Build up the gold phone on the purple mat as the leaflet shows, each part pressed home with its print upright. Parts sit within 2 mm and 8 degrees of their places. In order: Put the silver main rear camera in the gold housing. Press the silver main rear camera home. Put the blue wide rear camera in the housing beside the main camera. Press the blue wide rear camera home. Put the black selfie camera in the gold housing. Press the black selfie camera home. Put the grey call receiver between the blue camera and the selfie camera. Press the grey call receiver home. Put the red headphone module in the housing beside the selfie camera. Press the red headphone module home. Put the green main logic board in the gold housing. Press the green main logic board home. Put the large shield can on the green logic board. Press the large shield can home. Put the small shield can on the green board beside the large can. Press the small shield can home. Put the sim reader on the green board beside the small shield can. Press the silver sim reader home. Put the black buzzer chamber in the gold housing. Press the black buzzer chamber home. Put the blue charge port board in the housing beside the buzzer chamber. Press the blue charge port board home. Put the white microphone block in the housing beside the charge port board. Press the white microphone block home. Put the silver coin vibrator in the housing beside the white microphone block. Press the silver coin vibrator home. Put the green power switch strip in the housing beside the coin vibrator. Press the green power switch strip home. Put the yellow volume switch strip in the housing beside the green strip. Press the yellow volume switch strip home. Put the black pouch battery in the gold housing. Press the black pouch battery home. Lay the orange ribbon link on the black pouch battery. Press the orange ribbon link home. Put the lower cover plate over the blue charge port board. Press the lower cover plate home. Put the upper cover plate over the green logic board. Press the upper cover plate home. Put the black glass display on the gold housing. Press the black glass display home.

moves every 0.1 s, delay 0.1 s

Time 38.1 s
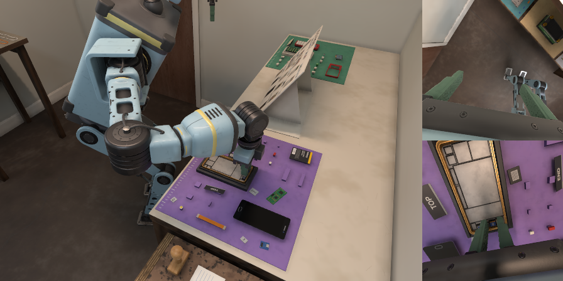C543 R531667397504600507545492589018e458609362 L504624614500600501501501400110e439588650

R502500503502500499500
R501502501
R500503500
hold
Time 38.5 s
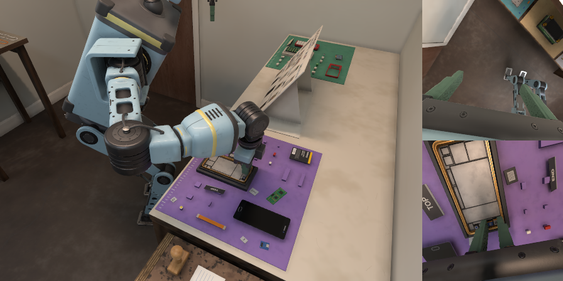C543 R532667398505599510544489589018e458609362 L504624614500600501501501400110e439588650

hold
R499502500
hold
R498502501
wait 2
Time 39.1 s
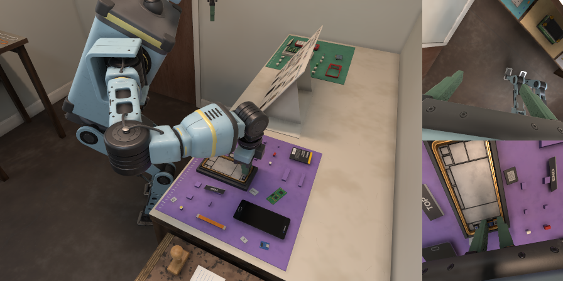C543 R532667398506599510544489589018e458609362 L504624614500600501501501400110e439588650

R497502501
hold
hold
R498502501
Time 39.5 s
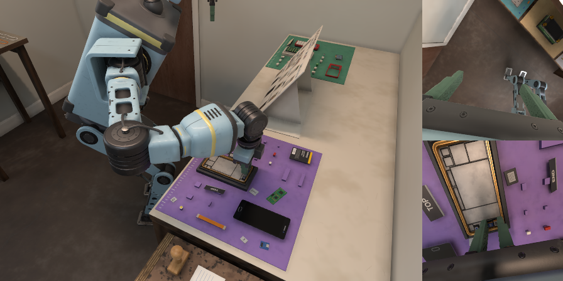C543 R531667398506599509544489589018e457609362 L504624614500600501501501400110e439588650

R499500501
R499498500
R500497497499500501500
R500499495497500501500
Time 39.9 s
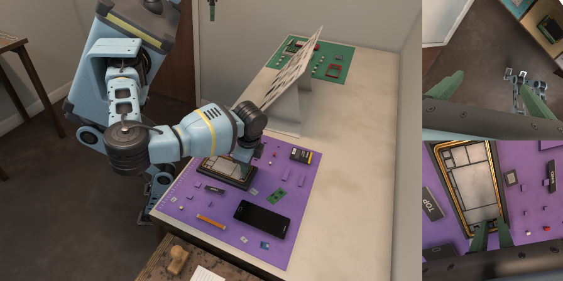C543 R531666399505599509544489589018e457609362 L504624614500600501501501400110e439588650

R500503496
R499507499
R500511499
R500514500
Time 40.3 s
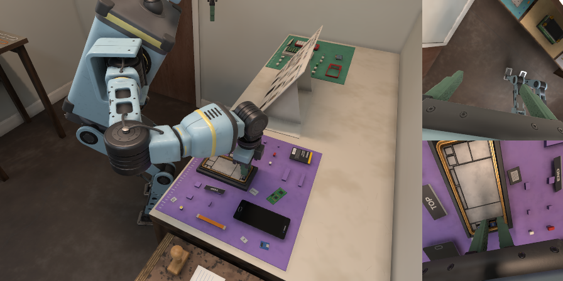C543 R531667397505600507544492589018e458609362 L504624614500600501501501400110e439588650

R500515500500500501500
hold
hold
R500503500
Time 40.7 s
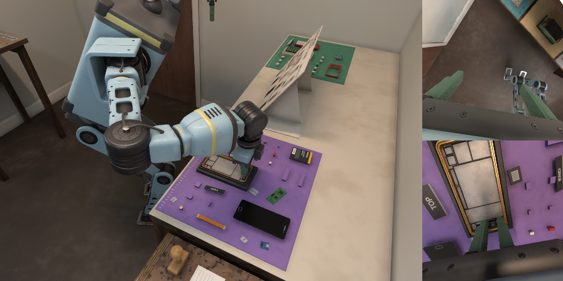C543 R531667397505600506545493589019e458609362 L504624614500600501501501400110e439588650

R500492500501500501500
R500486504498500502500
R499486508495500502500
R500493506496500502500
